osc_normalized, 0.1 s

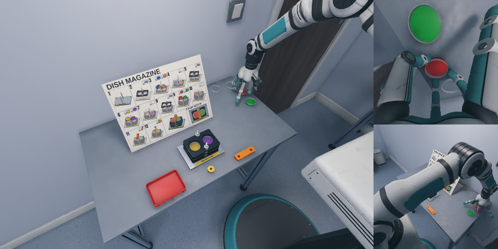R 694 -56 20, 0 0 -100, 93 36 0, 52, tips 0 -31 147, 113 -37 129, 21 29 147, -21 29 147, -113 -37 129. Base. Camera 105 537 687, 57 -24 -78, -39 -92 0

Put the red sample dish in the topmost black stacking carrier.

[0.000, 0.000, 0.000, 0.000, 0.000, 0.000, 0.56, 0.000, 0.000, 0.000, 0.000, 0.000, 0.000, -0.013, -0.013, -0.005, 0.010, -0.010, -0.003, 0.000, 0.000, 0.000, 0.000, 0.000, 0.000]
